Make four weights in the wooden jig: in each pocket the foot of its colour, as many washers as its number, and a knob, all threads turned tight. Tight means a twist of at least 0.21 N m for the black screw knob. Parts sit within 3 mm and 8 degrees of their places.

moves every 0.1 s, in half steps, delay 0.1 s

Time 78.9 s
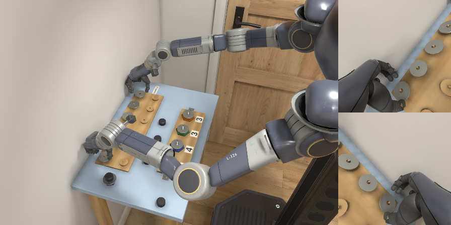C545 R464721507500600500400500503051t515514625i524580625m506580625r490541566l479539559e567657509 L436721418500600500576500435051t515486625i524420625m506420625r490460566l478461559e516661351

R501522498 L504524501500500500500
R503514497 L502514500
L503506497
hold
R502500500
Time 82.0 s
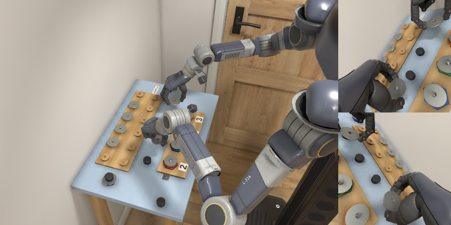C545 R506713479500600500402500482042t515518625i524575625m506574625r490542556l478542551e603669516 L490712428500600500567500426042t515482624i523425625m506425625r490458556l478458551e534676336

R551518465500490500500e537512491 L566510511500506498500
R533518476500492500500 L543512508500506498500
R521514485500494498500 L526512504
L513508501
R503500497 L504502499
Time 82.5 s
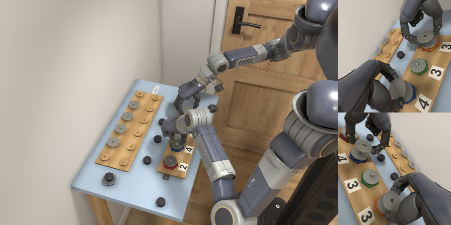C545 R518716471500600500403500475042t515518625i524575625m506574625r490542556l478542551e612672514 L505715431500600500564500423042t515482624i523425625m506425625r490458556l478458551e541681336

hold
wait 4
L500500498
hold
hold
L501498498
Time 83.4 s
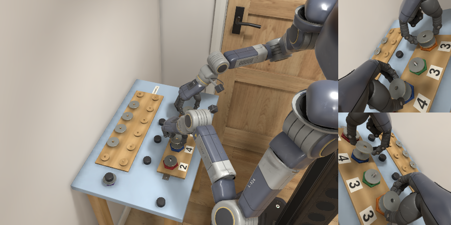C545 R518717471500600500403500475042t515518625i524575625m506574625r490542556l478542551e612672514 L505716431500600500564500423042t515482624i523425625m506425625r490458556l478458551e541681336

hold
R502502500 L503500497
R502506501 L503506497
R502512501 L501514498
R502518500 L501526498
R502518500 L502528500t502491499r500499500
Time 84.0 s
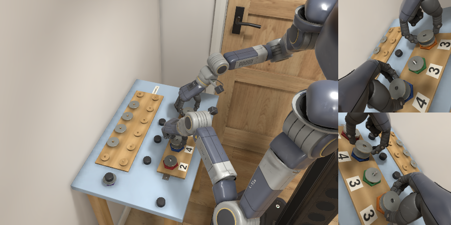C545 R518719471500600500403500475042t515518625i524575625m506574625r490542556l478542551e613672514 L505718431500600500564500423042t515482624i523425625m506425625r490458556l478458551e542681336

R501512498 L502522500
R501506498 L502512500
R502502500
L501500498
hold
Lt500492499
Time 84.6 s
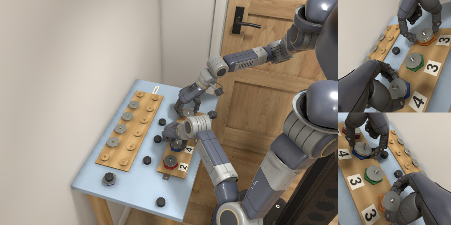C545 R518721471500600500403500475042t515518625i524575625m506574625r490542556l478542551e613673513 L505722431500600500564500423042t516482624i523425625m506425625r490457556l478458551e544683336

Rt501505499i500498500m500497499 Lt500496500i500503500m500502500
Rt499500500i500500501m500499500 Lt500499500i500500501m500501500
Rt500498500i500502500m500502500 Lt500501500i500498500m500498500
Rt500497500i500503500m500503500 Lt500503500i500497500m500497500
Rt500496500i500504499m500504500 Lt500503500i500497499m500496500
hold
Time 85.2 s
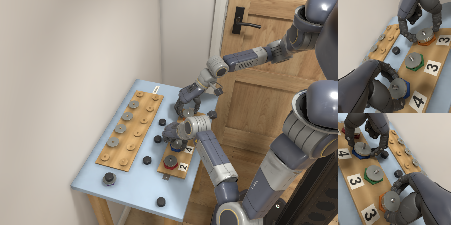C545 R518721471500600500403500475046t515515625i524577626m506576625r490542556l478542551e613673513 L505722431500600500564500423046t516484624i524423626m506424625r490457556l478458551e544683336

Rt500498500m500503500r500498503l500499501 Lr500501504l500500502
Ri500501500r500498506l501498505 Li500499500m500499500l501502505
R501492498t501501500r500499505l500498504 L502492500r500503504l500502503
R501478498r500500503l501498506 L502478500r500501505l501502505
R498466500r500500502l500500503 L498466499r500501505l500501504
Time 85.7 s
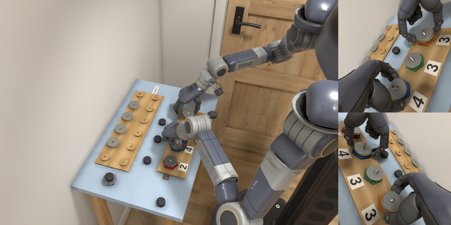C545 R518721471500600500403500475052t515513625i524580625m506580625r490541561l478540554e613673513 L505722431500600500564500423050t516486624i524420625m506421625r490459560l478460555e544683336

R492460502500504502500r500500502l500500503 L492460500500496502500t499500500l501501504
R477466506500508500500r500500502l500500502 L476464502500492500500
R458480512500508500500r500500502 L453474503500490500500r500500501e462478511
R436492517500508500500r500500502 L431486504500490500500r500500501l500500501e456472513
R417498524500510500500r500500502l501500501 L411496505500490500500e453470519
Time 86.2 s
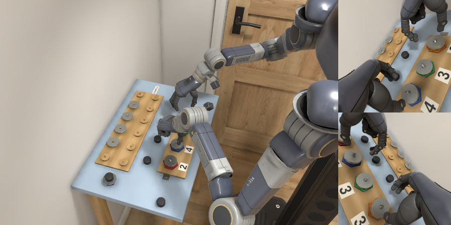C545 R513713473500600500402500479052t515514625i524580625m506580625r490541564l478539558e607671514 L499713431500600500567500426051t515486624i524420625m506420625r490460565l479461559e538679338

R408498526500512500500 L401500507500490500500e452468524
R406498527500510502500 L399498508500488502500e453468528
R406498527500510502500 L399496508500488502500e456466531
R406498528500510502500 L401498507502490501500e457464537
R406500528500510502500 L400500505502490501500
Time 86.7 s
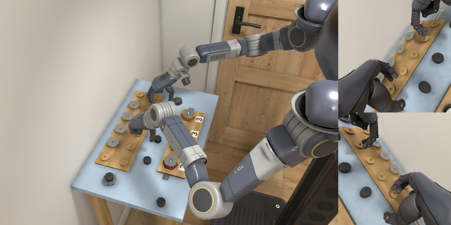C545 R487713480501600500401501488052t515514625i524580625m506580625r490541565l479539559e585666514 L472713434500600499575499434051t515486624i524420625m506420625r490460566l478461560e524670345

R406502528500510502500e420466476 L399502506500488502500
R414514527500512502500e425470469 L407512506500488502500
R425532524503512503500 L421532504500490502500
R446538517502510501500 L443538501500490502500
R470526511500508502500 L467528500500492502500
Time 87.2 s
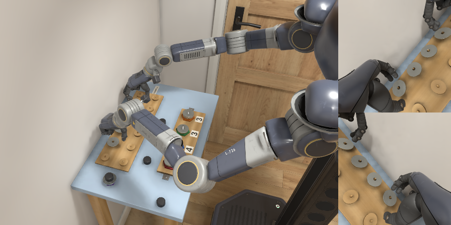C545 R463717487501600499400501499052t515514625i524580625m506580625r490541565l479539559e565658506 L446716436501600500581500441051t515486624i524420625m506420625r490460566l478461560e516661358

R487512507 L485514499500494502500
R499504502
hold
hold
hold
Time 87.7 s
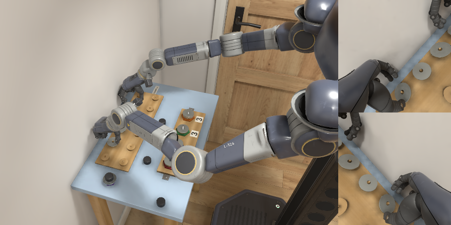C545 R458720489500600499400500502052t515514625i524580625m506580625r490541565l479539559e561658502 L441720436500600500584500445051t515486624i524420625m506420625r490460566l478461560e515660363

R502506500502496500500 L507500496
R504514499502494500500 L511502495
R506516499500492500500 L509514496
R506514499500492502500 L505524497
R504512499500494502500 L504524499
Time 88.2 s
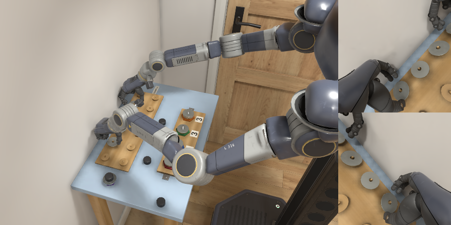C545 R458723489501600500400501498052t515514625i524580625m506580625r490541565l479539559e561659501 L442722436500600501584500445051t515486624i524420625m506420625r490460566l478461560e516661362

R504512499 L502516500
hold
L503500497
hold
Lt500501500
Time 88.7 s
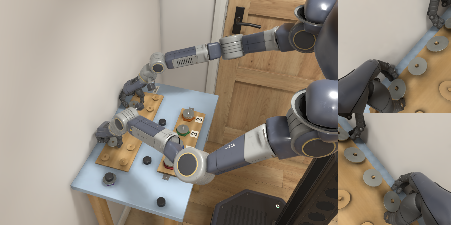C545 R458726489500600500400500495052t515514625i524580625m506580625r490541565l479539559e561660501 L442726435500600501584500445050t515486624i524420625m506420625r490460566l478461560e517662363

R502500500
hold
Rt500505500i500495500m500495500 Lt500495500i500505500m500504500
hold
R503500497500500500500m500495500 L502498501m500504500
Rt500505500i500496500m499500500 L502498501t500496500i500504500m500504500
Rt500501500i500496500m500501500 Lt501498500i500501500m500501500
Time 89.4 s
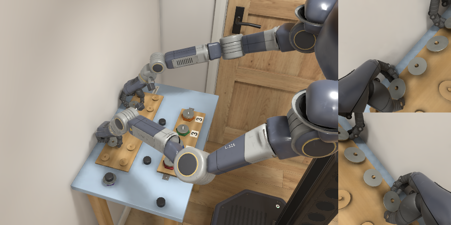C545 R458726489500600500400500495045t515516625i524576625m506575625r490541565l479539559e561659500 L442726436500600500584500445044t515483624i524424625m506424625r490460566l478461560e517662363

Rt500504499i500499500m500498499 Lt501493499i500503500m500502500r500500498l501499498
Rt501509499i499498500m500495499r500500497l500500497 Lt501491499r500500497
Rt501510499 Lt501490498i499505499m500504499l501500497
R502492500t501510499i499496500l501500497 L502492500t501491499r500500497l501500497
R502480500m500496499r500500497l501501498 L502478500i499506499m500505499r500500497
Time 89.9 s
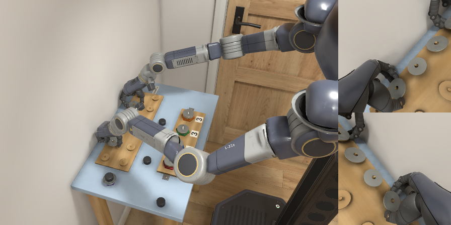C545 R458726489500600500400500495042t515517624i524575625m506574625r490541563l479539557e561660500 L442726436500600500584500445042t515482624i524425625m506425625r490460563l479461557e517662363

R505466497i500494499m500495499l501501498 L505464497500502500500l500500498
R513456493500498500500r500500497l500500498 L513458495500504500500m500504499r500500497l500500498
R525452484500494500500r500500497l500500498e514490525 L529456491500506500500e495494470
R541454472500492500500e526494531 L546454487500510500500r500499497l500499498
R560464457500492500500i499496499r499501497l500501498e539508528 L565464480500512500500
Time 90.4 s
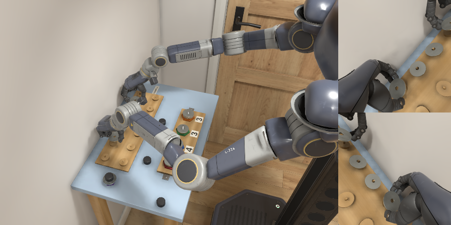C545 R462716486500600500400500492042t515517625i524574625m506574625r491541559l479540554e564658505 L446716434500600500581500442042t515482624i523425625m506426625r490460559l479461554e516661358

R577482445500492500500e548522521 L585484476500510500500
R586494438500494500500e553530516 L594496473500510498500t500491499i500505500r500499498l500499498
R588498438500494498500r500501499l500501498e552532510 L598500473500512498500
R586500438500492498500e548530505 L596500473500512500500
R586500438500490498500e549530499 L596500473500512500500
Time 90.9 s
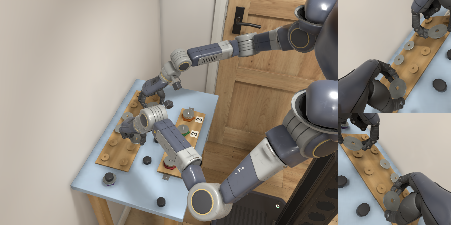C545 R483712471500600500401500486042t515517625i524575625m506574625r490542557l478541551e578664511 L470712428499600501575501434042t515483624i524425626m506426625r490458556l478459551e525670342

R586500438500492500500r500501499e548530495 L596500473498512499500r499498499l500499500
R586500438500492500500e546528493 L596502473498510499500
R581504442500492498500e541526492 L591502474500510498500
R569512451500492498500e535522490 L577502478500512498500
R549516464500492498500 L556506485500512498500
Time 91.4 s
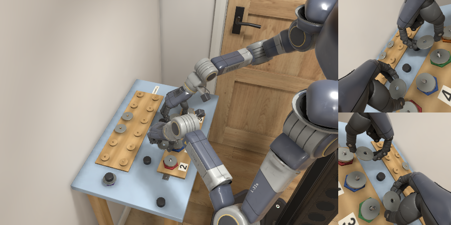C545 R506713455499600500402499478042t515517625i524575625m506574625r490543556l478542551e592673510 L495712421500600501568501427042t515483624i524425626m506426625r489457556l478458551e541679332

R532516478500494498500 L535512490498508499500
R516512490 L518512496498506500500
R507506496 L508506498
hold
hold
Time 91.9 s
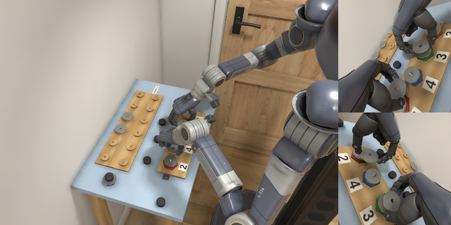C545 R512717451500600500403500475042t515517625i524575625m506574625r490543556l478542551e597676508 L502715419499600500563500423042t515483624i524425626m506426625r489457556l478458551e548681328

hold
R500502500
R500510502
R500518502
R502524501
R502520500
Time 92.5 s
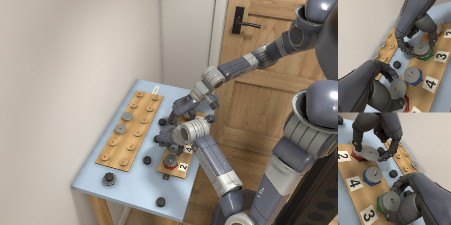C545 R512720451500600500403500475042t515517625i524575625m506574625r490543556l478542551e597676508 L502715419500600500563500423042t515483624i524425626m506426625r489457556l478458551e548681328

R502514500
hold
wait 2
R502500500t500504500i500498500m500498500
Rt500499500i500499500m500499500
Rt500498500i500502500m500502500
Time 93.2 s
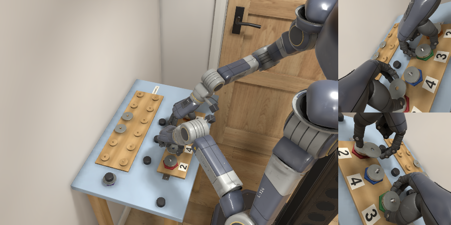C545 R512722451500600500403500475042t515517625i524575625m506574625r490543556l478542551e598677507 L501715419500600500563500423042t515483624i524425626m506426625r489457556l478458551e548681328

Rt500497500i500503500m500503500
Rt500497500i500504500m500504500
Rm500503500
Rt500499500i500502500m500503500r500500503l500498504
Rr500499504l500499503
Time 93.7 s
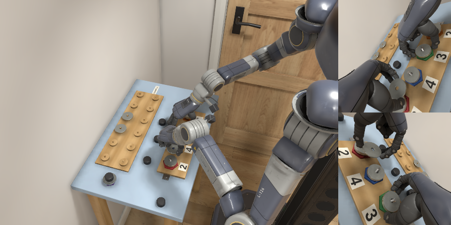C545 R512722451500600500403500475050t515513625i524579625m506578625r490543556l478542551e598677507 L502715419500600500563500423042t515483624i524425626m506426625r489457556l478458551e548681328

R502492500i500501500r500498507l501498506 L502494500
R502478500r500499504l501499503 L502488501
R498466500r500500504l500500502 L503486503
R492460502500502500500r500500502l500500502 L503492505
R477464507500504500500r500500502 L507498511
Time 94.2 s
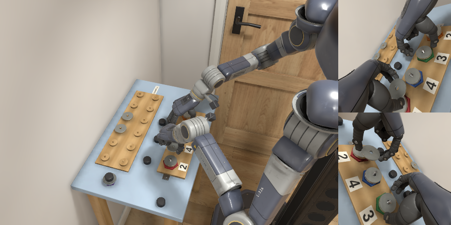C545 R511717451500600500403500475051t515513625i524580625m506580625r490541563l478540556e597676507 L502713420500600500563500423042t515483624i524425626m506426625r489457556l478458551e547681329

R458476514500506500500r500500502e459482508 L507500513
R439488521500508500500r500500502l500500502e448478506 L506498515
R420494527500508502500e440476500 L506498517
R411498531500508502500r500499501e437472494 L506500515
R407498532500508500500e434470491 L508500515
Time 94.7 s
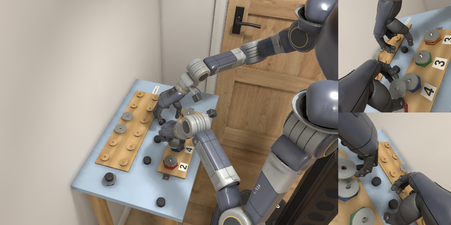C545 R495713457500600500402500482051t515513625i524580625m506580625r490541566l478539559e585671509 L503713424500600500563500423042t515483624i524425626m506426625r489457556l478458551e545681332

R406498530500508500500e433468487 L508498515
R408498530500508502500e436468482 L508500515
R409500532500508502500e437468476 L508504515
R407504532500508502500e435466470 L508508517
R415516530500508502500e439472461 L508510515
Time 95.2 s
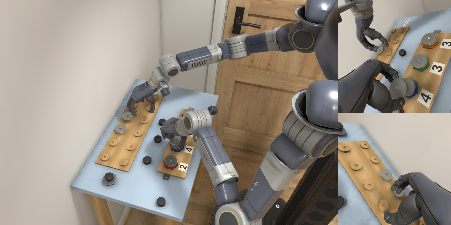C545 R469713466501600500401501489051t515513625i524580625m506580625r490540566l478540559e567662504 L504714428500600500563500423042t515483624i524425626m506426625r489457556l478458551e543682335

R428534527500508502500e450482454 L507510511
R449538520500506502500e461488458 L506506509
R470526513501506504500 L503502505
R485514508 L502500501
hold
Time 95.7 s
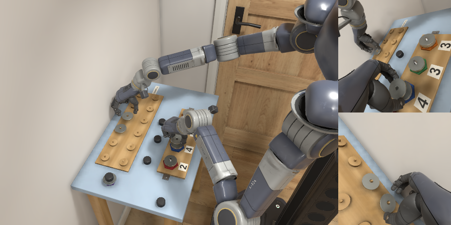C545 R453720471500600500400500495051t515513625i524580625m506580625r490540566l478540559e554657494 L505716431500600500563500423042t515483624i524425626m506426625r489457556l478458551e543682337

hold
hold
hold
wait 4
R504506499 L502502500
R504512499 L502508500
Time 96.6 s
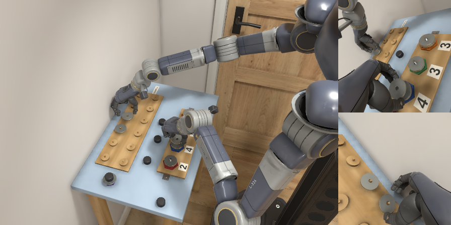C545 R453721471500600500400500495051t515513625i524580625m506580625r490540566l478540559e554657493 L505716431500600500563500423042t515483624i524425626m506426625r489457556l478458551e543682337

R504516499 L502518500
R504516499 L502524500t502491499i499505499m500503500
R504514499 L502520500
R504510499 L502514500
L502506500
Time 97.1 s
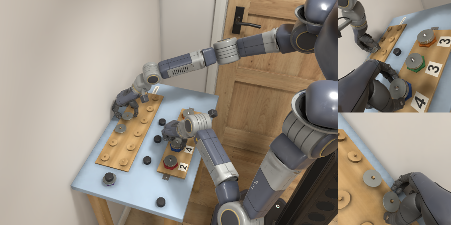C545 R453725471500600500400500495051t515513625i524580625m506580625r490540566l478540559e554659492 L505721431500600500563500423042t516482624i524425626m506426626r489457556l478458551e545684337

R502500500
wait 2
Lt500491499
hold
Rt500501499
hold
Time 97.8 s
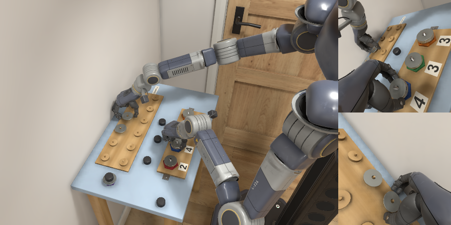C545 R453726471500600500400500495052t515513625i524580625m506580625r490540566l478540559e554659492 L505721431500600500563500423042t516482624i523425625m506426626r489457556l478458551e546684337

R502500500500500500500 L502500501
Rt500501500
L502500500
Rt500500501
R504498499t500505500i500495500m500495500 Lt500495500i500503500m500502500
Lt500501500i500501500m500501500
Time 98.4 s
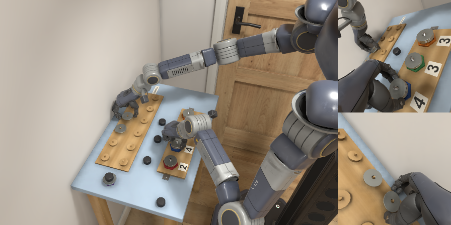C545 R453726471500600500400500495050t515514624i524579625m506579625r490540566l478540559e554659491 L505721431500600500563500423042t515482624i523425625m506426626r489457556l478458551e546684337

Rt500505500m500495500 Lt500502500i500498500m500498500
Rt500499500i499500500m500499500 Lt500503500i500497500m500497500
Rt500504500i499499500m500497499r500500499 Lt500503500i500495500m500495500
Rt501509499i499496500m500496499r500500497l501500498 Lt500503500
Lt500501500m500497500r500502504l501502503
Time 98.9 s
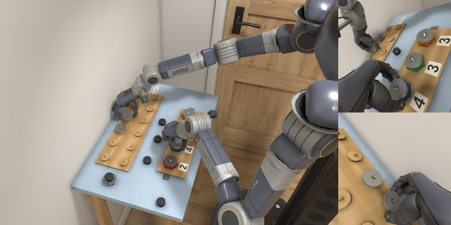C545 R453726471500600500400500495045t515517624i523576625m506577626r490540566l478540559e554659492 L505721431500600500563500423049t515486625i524421626m506422626r489457556l478458551e546684337

Rm500494499r500500497l501501497 Lr500501503l500501503
R504492499i500495499r500500497 L502492500r500502507l500501504
R504480499r500500497l501500498 L502478500r500500504l500501502
R506464499t500509499r500500497l500500498 L498466500500498500500r500501503l501502504
R512456497500498500500 L493460504r500500502
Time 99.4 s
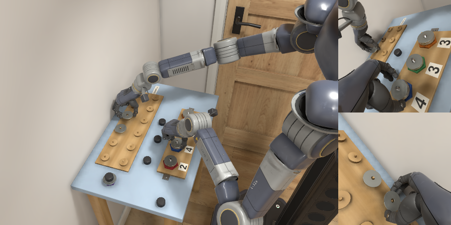C545 R453723471500600500400500495042t515518624i524575625m506575625r490540561l479540556e554659493 L505718431500600500563500423052t515487625i524420626m506420626r490459562l478460555e545684337

R526454496500494500500r500500497l500500498 L479466505500496500500r500500502l501501503
R548456493500494500500e531500542 L459480508500494500500r500500502
R571466496500494500500r500501498l500501498 L435494505500494500500r500500502l501500502e455472511
R593482503500492500500 L412498500500494500500e451466510
R605496502500492498500 L402498501502494500500r500501501e450466516
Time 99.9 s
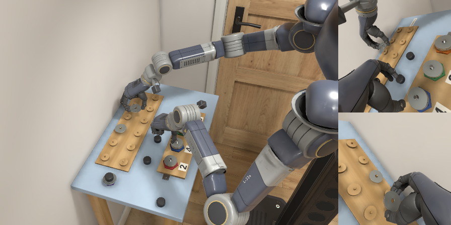C545 R466712470499600500400499490042t515518624i524575625m506575625r491540558l479541553e562659503 L493713432500600499567500426052t515487625i524420626m506420626r490459565l479461559e536679340

R606500495500492498500t501509499r499501499l500501498 L401498507502494500500e450464524
R602500480500492498500 L404498521500494502500e448462539
R596500461500492498500 L411498540500494502500e447458556
R589500444500492498500r500501499 L417500557500494502500
R585500433500492498500 L419504566500494502500
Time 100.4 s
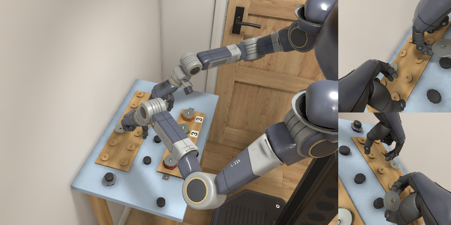C545 R493712465499600500401499483042t515518624i524575625m506575625r490542557l478542551e584669511 L466713439501600500571499430052t515487625i524420626m506420626r490460566l479461560e522668349

R579506436500492498500 L429516564500494502500
R568514449500492500500 L438532552500494502500
R552518467500492500500e531514493 L453538534500496502500
R535516482500494498500 L471528517500496502500
R519512491500496498500 L487514505
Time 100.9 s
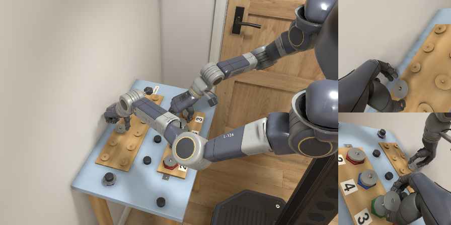C545 R510715452500600500403500476042t515518624i524575625m506575625r490542556l478542551e596677507 L449719453501600500574499433052t515487625i524420626m506420626r490460566l479461560e515658372

L496506499
R503500497
hold
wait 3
L503498497
hold
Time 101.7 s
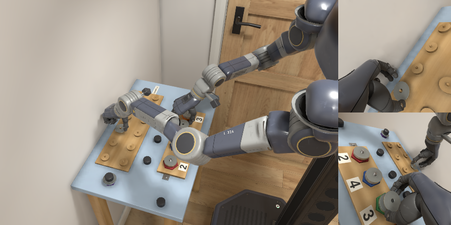C545 R512717451500600500403500475042t515518624i524575625m506575625r490542556l478542551e598677507 L447721454500600500575500434052t515487625i524420626m506420626r490460566l479461560e516657376

L503498497
hold
hold
R501504498 L503506497
R503508497 L503512497
R503516497 L503514497
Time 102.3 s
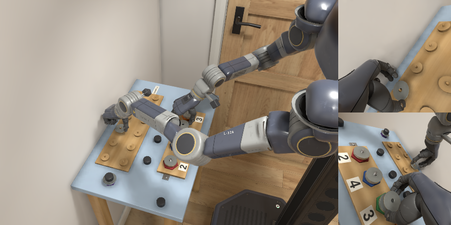C545 R512717451500600500403500475042t515518624i524575625m506575625r490542556l478542551e598677507 L448722453500600500575500434052t515487625i524420626m506420626r490460566l479461560e516658376

R502520500 L503514497
R502516500 L503514497
R502508500 L503512497
R502504500 L501506498
hold
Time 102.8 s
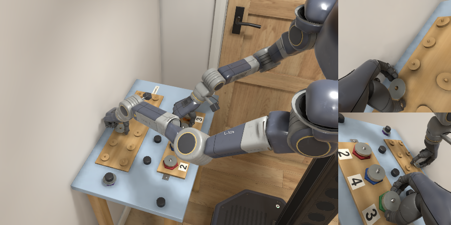C545 R512721451500600500403500475042t515518624i524575625m506575625r490542556l478542551e599678506 L448726453500600500575500434052t515487625i524420626m506420626r490460566l479461560e517659377

hold
Rt501507499m500498499r500501500 Lt500496500i500504500m500505500
Rt500502500i500499500m500499500r500501500 L502498500t500495500i500505500m500506500
Rt500499500i500501500m500501500r500499500 Lt500495500i500505500
Rt500498500i500502500m500502500r500499500 Lt500495500i500505500m500500499
Rt500497500i500504500m500504500 Lt500497500i500501500m500503499
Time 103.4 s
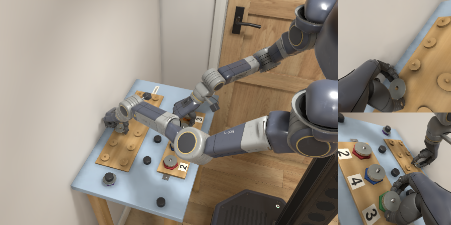C545 R512721451500600500403500475044t515517625i524575625m506576625r490543556l478542551e600678506 L447726453500600500575500434045t515484625i524424626m506423626r490460566l479461560e517659377

Rt500497500 Lt501492498i500503499m500505498r500499498l500500498
Rt500497500r500500501l500499501 Lt501491498i499504499r500500497l501500497
Rr500498503 Lt501490498i499506499m500505499
R501496498r500499506l501498505 L502496500t500491499r500500497l501499497
R501486498r500499504l500499504 L504484499r500500497
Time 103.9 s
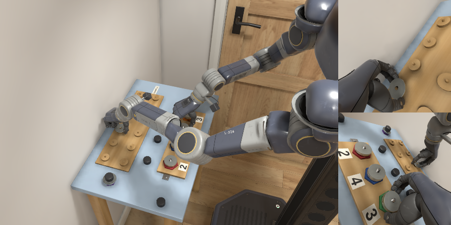C545 R512722451500600500403500475051t515513624i524579625m506580625r490541557l478541551e600678506 L448726453500600500575500434042t515482624i524425625m506425625r490460563l479461557e517659377

R501474498i500501500r500500503l501499506 L504470499l500500498
R502472500r500500502 L509460494r500500497l500500498
R502474501l501499504 L516456490500502500500e490496467
R505474505r500500502l500500502 L536456485500504500500t501491499r500499497l500499498e493502452
R506474509t500501500r500500502 L555458479500506500500
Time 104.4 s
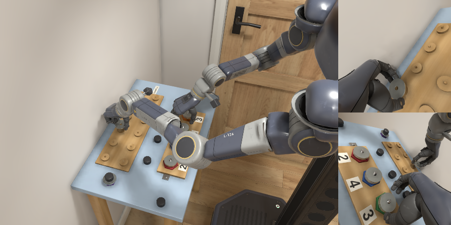C545 R512716451500600500403500475052t515513624i524580625m506580625r490540563l479539558e598677507 L449718453500600500574500433042t515482624i524425625m506425625r490460559l479460554e515658372

R506484515r500500502l500500501 L575474470500506500500
R508494517r500500502 L588490465500506500500r500499498l500499498
R508500517 L594500463500506498500
R509500519 L596500463500506498500e536538444
R509500519 L596500463500506498500r500498499l500499499e539536448
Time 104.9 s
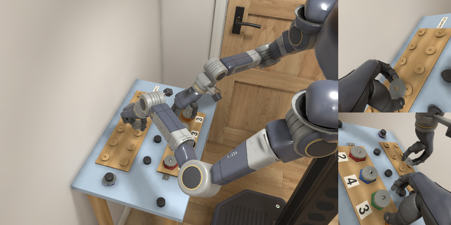C545 R513713455500600500403500475051t515514625i524580625m506580625r490540566l479539560e600675509 L469712445499600500571500429042t515482624i524425625m506425625r490459557l478459551e520667355

R507498519 L594502463500506498500e544536453
R506500517 L594502463500506498500e550536457
R508504517 L592502464500506500500e555534462
R508506517 L581506468498508500500
R505508513 L566510474498508499500
